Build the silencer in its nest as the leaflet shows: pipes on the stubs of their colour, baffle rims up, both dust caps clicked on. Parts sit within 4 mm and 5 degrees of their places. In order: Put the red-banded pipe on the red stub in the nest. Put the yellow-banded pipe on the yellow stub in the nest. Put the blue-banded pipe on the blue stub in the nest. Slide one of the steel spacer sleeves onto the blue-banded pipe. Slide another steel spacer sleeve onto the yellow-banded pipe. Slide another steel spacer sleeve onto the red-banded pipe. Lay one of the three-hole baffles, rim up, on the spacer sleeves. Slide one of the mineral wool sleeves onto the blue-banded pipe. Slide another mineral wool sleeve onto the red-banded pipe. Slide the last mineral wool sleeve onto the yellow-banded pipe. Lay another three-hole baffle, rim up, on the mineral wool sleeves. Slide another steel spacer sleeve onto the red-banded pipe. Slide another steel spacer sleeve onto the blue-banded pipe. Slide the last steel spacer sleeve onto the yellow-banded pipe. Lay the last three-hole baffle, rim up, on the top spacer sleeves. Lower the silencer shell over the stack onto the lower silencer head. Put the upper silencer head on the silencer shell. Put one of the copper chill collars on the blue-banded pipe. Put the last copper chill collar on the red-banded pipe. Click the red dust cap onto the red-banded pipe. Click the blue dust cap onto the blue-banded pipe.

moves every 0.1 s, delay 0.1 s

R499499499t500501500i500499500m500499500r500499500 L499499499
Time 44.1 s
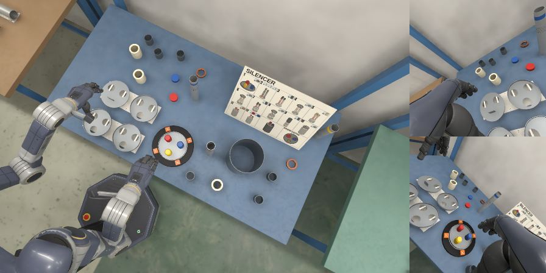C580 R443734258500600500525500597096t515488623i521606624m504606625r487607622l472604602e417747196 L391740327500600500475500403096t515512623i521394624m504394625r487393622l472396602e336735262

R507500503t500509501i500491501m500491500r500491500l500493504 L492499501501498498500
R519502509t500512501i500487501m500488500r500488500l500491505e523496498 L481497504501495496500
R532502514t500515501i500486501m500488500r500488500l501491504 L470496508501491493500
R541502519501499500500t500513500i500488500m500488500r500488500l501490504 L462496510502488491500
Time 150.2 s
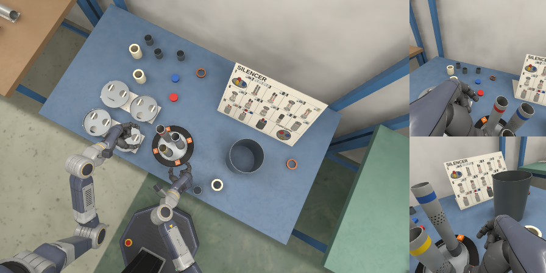C580 R475778266475572565593499536037t515511624i515582626m506544574r490540566l479539559e496746152 L437739292566575503506498400036t515488625i515417626m506457574r490460565l479461559e394747202

R545474489499503499500 L527512478500518499500
R546474491499503499500 L527512478500517499500
R546475492499504500500 L527512478500517498500
R546475492499504500500 L528513477499517498500
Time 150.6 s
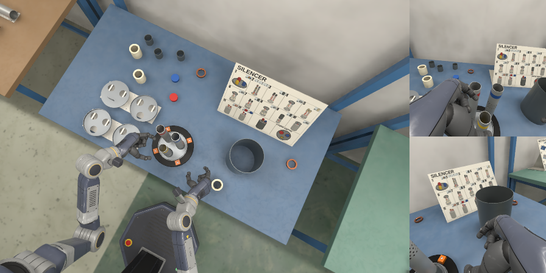C580 R495766261479573565595500531037t515511624i515582626m506544574r490540566l479539559e491747143 L449745282565574484479498402041t515492625i515415626m506457574r490460566l479461559e393747199

R546475491499503499500e512498501 L528512477500517499500
R546475488500503499500e515498501 L528512478500517499500
R545475485499504500500e514498501 L528512478500517499500
R544475483499504500500e515497501 L528513477500517499500
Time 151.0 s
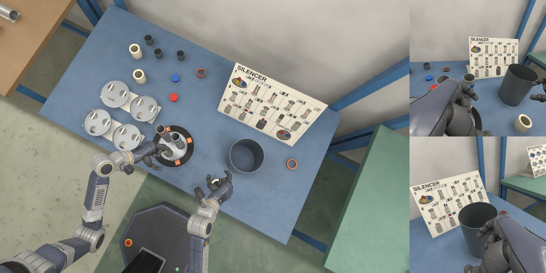C580 R516755257483574565597500526037t515511624i515582626m506544574r490540566l479539559e495747143 L462751272560573467453498412041t515492625i515415626m506457574r490460566l479461559e393747200

R543475481499503500500 L528515477500517499500
R542476479499503500500 L528519478499517499500
R541476477499503499500 L525527480499516499500
R540475476499504499500 L521537483500513498500
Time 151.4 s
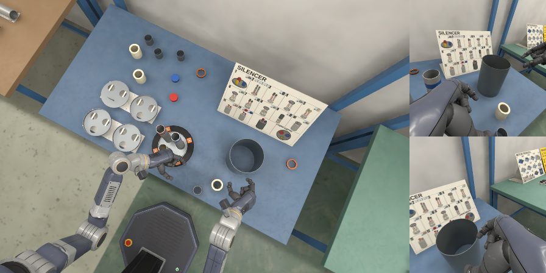C580 R536745249486575565598500521037t515511624i515582626m506544574r490540566l479539559e501745142 L474758261550572452432498427041t515492625i515415626m506457574r490460566l479461559e396746202

R537475475499504500500e522492496 L517543486500510498500
R534476475499503500500e523491495 L513546489500508499500
R528480479499502500500e519493496 L510546491500506500500
R520485484499502500500e514494498 L508543493501505500500
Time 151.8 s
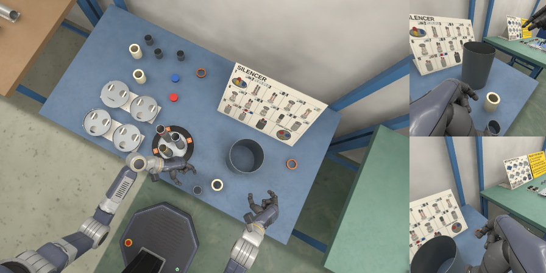C580 R553734238490576564599500516037t515511624i515582626m506544574r490540566l479539559e509742141 L482777254542571443420499440042t515492625i515415626m506457574r490460566l479461559e397746204

R511491491e508496499 L506535495501504500500
R503496497e503499500 L504526496500503500500
Re501500500 L502514497
hold
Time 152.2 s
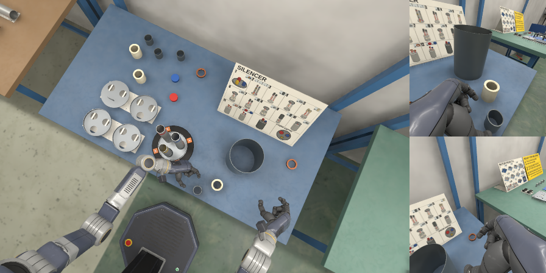C580 R559730233491577564599500514037t515511624i515582626m506544574r490540566l479539559e513741140 L486793252538571440416499446042t515492625i515415626m506457574r490460566l479461559e400744207

hold
hold
L499500500
L499500500
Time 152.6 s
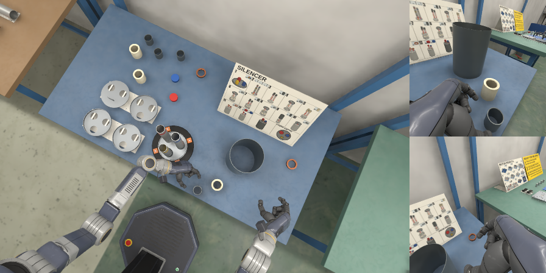C580 R559730234491577564599500514037t515511624i515582626m506544574r490540566l479539559e513740140 L486794252538571440416499446042t515492625i515415626m506457574r490460566l479461559e400744207

R498500500
hold
R498499500
hold
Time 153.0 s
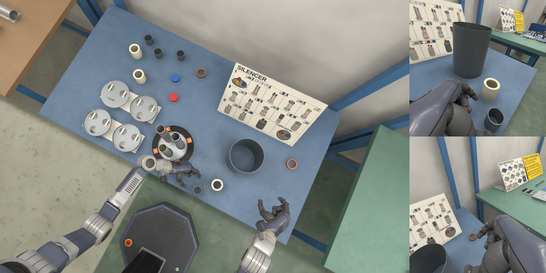C580 R559730234491577564599500514037t515511624i515582626m506544574r490540566l479539559e513741140 L486794252538571440416499446042t515492625i515415626m506457574r490460566l479461559e400744207

hold
L504508492
L508516485
L510519482
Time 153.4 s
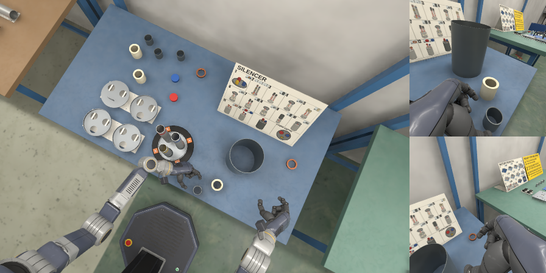C580 R559730234491577564599500514037t515511624i515582626m506544574r490540566l479539559e513740140 L487797249538571440416499446042t515492625i515415626m506457574r490460566l479461559e400744207

L510519482
L507516485
L505512490
L502506495
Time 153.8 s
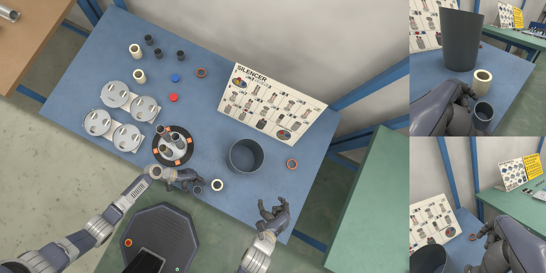C580 R559730234491577564599500514037t515511624i515582626m506544574r490540566l479539559e513740140 L491804243538571440416499446042t515492625i515415626m506457574r490460566l479461559e401745206

L500501498501500499500
hold
hold
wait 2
L499499500
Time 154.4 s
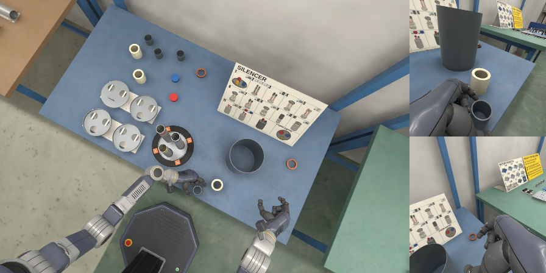C580 R559730234491577564599500514037t515511624i515582626m506544574r490540566l479539559e513740140 L492806242538571441416500446042t515492625i515415626m506457574r490460566l479461559e402745205

L498499500
hold
L499499500
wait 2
Lt500493500i500507500
Lt500489500i500511500
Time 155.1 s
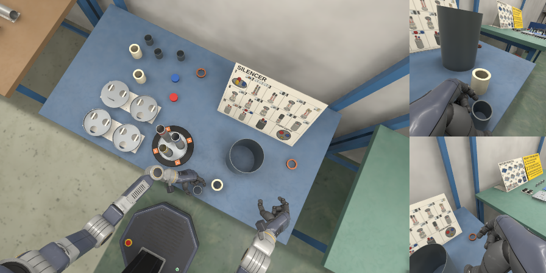C580 R559730234491577564599500514037t515511624i515582626m506544574r490540566l479539559e513740140 L492805242538571441416500446042t515492625i515415626m506457574r490460566l479461559e402745205

Lt500489500i500511500
Lt500491500i500511500
Lt500492500i500506500
Lt500502500i500501500
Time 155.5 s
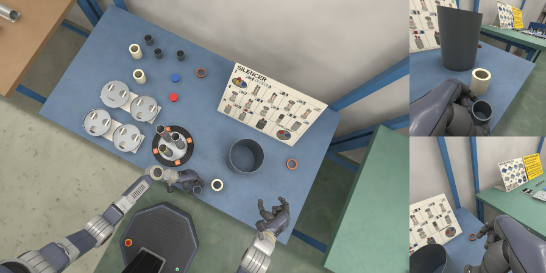C580 R559730234491577564599500514037t515511624i515582626m506544574r490540566l479539559e513740140 L492805242538571441416500446024t515481625i515427626m506457574r490460566l479461559e402745205

Lt501496498i501508498m500500499
Lt501489497i501514496m500500497r500500497l500500498
Lt501483496i502518495
Li502516496m500500497r500500497l501500497
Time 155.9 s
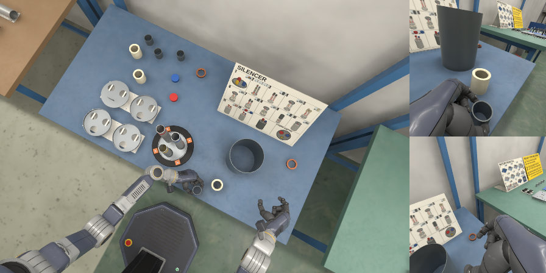C580 R559730234491577564599500514037t515511624i515582626m506544574r490540566l479539559e513740140 L492805242538571441416500446022t515481624i515430625m506457572r490460564l479461558e402745205

Lt501482496i502516496m500500497r500500497
Lm500500497r500500497l501500498
Lm500500497r500500497l500500498
hold
Lt502483497m500500497r500500497l500500498
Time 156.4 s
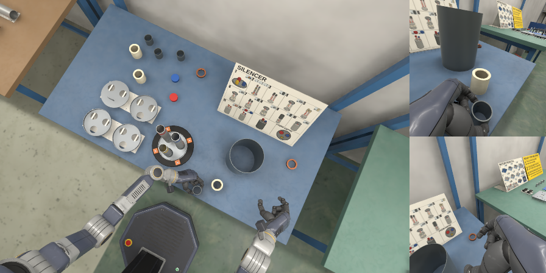C580 R559730234491577564599500514037t515511624i515582626m506544574r490540566l479539559e513740140 L492805242538571441416500446022t514480624i515430625m506457568r490460560l479461555e402745205

L499492500
L498479500m500500497r500499498l500499498
L496466504500498500500
L492456511500496500500
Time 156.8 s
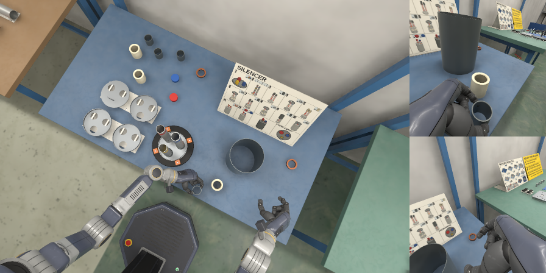C580 R559730234491577564599500514037t515511624i515582626m506544574r490540566l479539559e513740140 L491799243538571441416500446022t514480624i515430625m506457565r491460558l479460552e400745204

L488452515500495500500m500499499r499499499l500499499
L487452517499494500500
L487452518499494500500
L488451518500495500500m500499499r500498499l500499499
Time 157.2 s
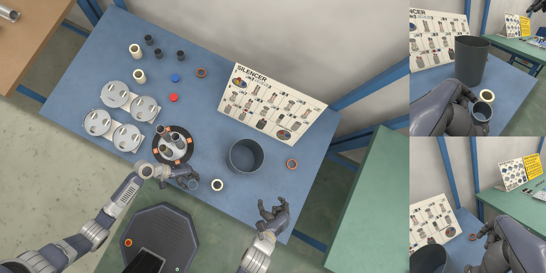C580 R559730234491577564599500514037t515511624i515582626m506544574r490540566l479539559e513741140 L487778250543571444421500439022t515480624i515430625m506456563r490459557l478459551e397746201

L487451519500494500500
L487452519500494500500
L485454522500493500500
L482457526500492499500
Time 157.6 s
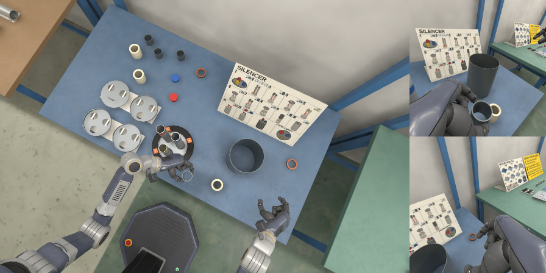C580 R559730234491577564599500514037t515511624i515582626m506544574r490540566l479539559e513740140 L482757259548571449427500431022t515480624i515430625m506455562r490457556l478458551e398746204

L479462530500490499500
L478466533499489500500
L476470535499488500500
L474474537500487500500
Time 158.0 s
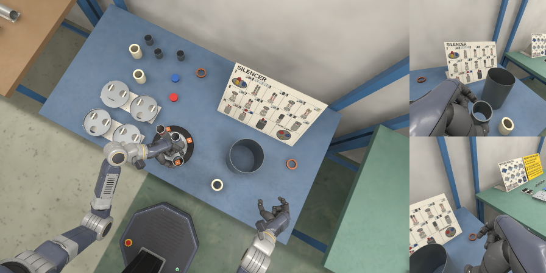C580 R559730234491577564599500514037t515511624i515582626m506544574r490540566l479539559e513740140 L473741273556571457440500420022t515480624i515430625m506455562r490457556l478458551e400743211

L473480540500487500500
L472486541500486500500
L472493540500486500500
L473498538501487500500
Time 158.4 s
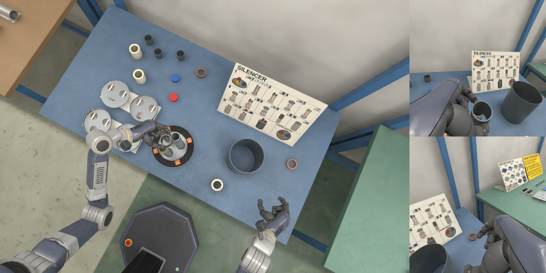C580 R559730234491577564599500514037t515511624i515582626m506544574r490540566l479539559e513741140 L461733292564570470458500409022t515480624i515430625m506455562r490457556l478458551e402740219

L480503530501489500500
L489511516500494500500
L495511505500498500500
L498505500
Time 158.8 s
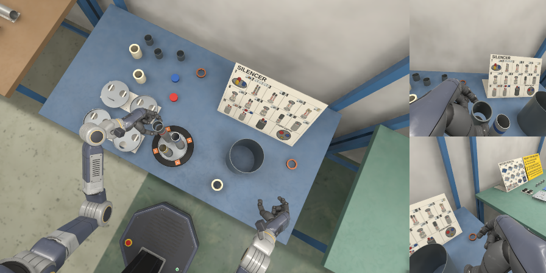C580 R559730234491577564599500514037t515511624i515582626m506544574r490540566l479539559e513741140 L455736303567570478469499405022t515480624i515430625m506455562r490457556l478458551e401739223

hold
hold
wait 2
L500502499
L500506500
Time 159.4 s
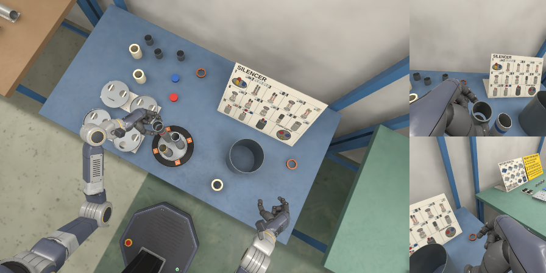C580 R559730234491577564599500514037t515511624i515582626m506544574r490540566l479539559e513741140 L454737304567571479470500405022t515480624i515430625m506455562r490457556l478458551e401739222

L500508500
L499509499
L499516499
L499525499
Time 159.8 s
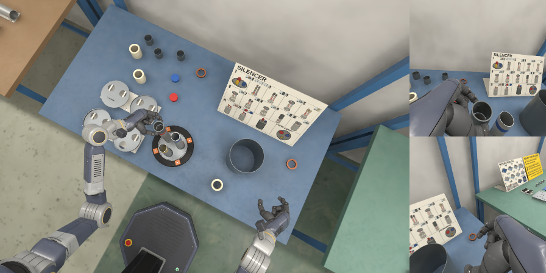C580 R559730234491577564599500514037t515511624i515582626m506544574r490540566l479539559e513741140 L455741304567571478470500405022t515480624i515430625m506455562r490457556l478458551e400740221

L499530499
L499532499
L499532499501499499500
L499533499
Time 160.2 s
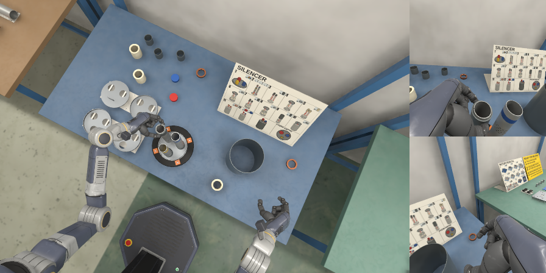C580 R559730234491577564599500514037t515511624i515582626m506544574r490540566l479539559e513741140 L455754304567571478470500405022t515480624i515430625m506455562r490457556l478458551e399742217

L499533499
L499533499
L499533500
L499533499
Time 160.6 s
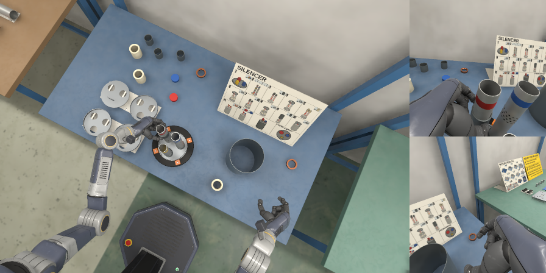C580 R559730234491577564599500514037t515511624i515582626m506544574r490540566l479539559e513741140 L455769304568570479470501405022t515480624i515430625m506455562r490457556l478458551e398743214

L499533499
L499533499
L499532500
L499532500
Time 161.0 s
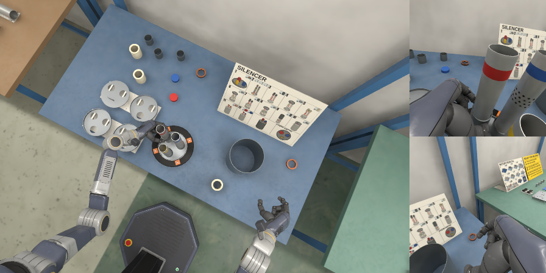C580 R559730234491577564599500514037t515511624i515582626m506544574r490540566l479539559e513741140 L455784304568570479470500405022t515480624i515430625m506455562r490457556l478458551e398743214

L499530499
L499527499
L499521499
L499513499
